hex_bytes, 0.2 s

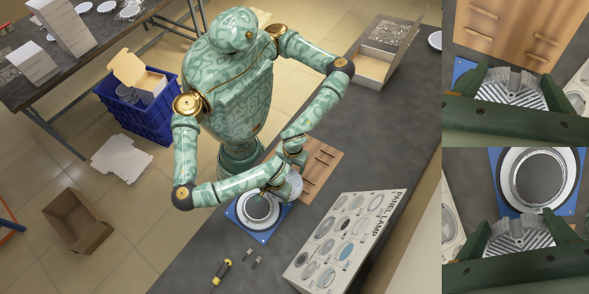R 45 932 368, -2 100 -2, -84 0 54, 81. L 124 936 492, 1 100 1, 85 -1 -53, 81. Base. Camera 1087, -14 83 54, 99 17 0

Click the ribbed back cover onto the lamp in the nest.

80080080080080080045E8008008008008008004658007827B0
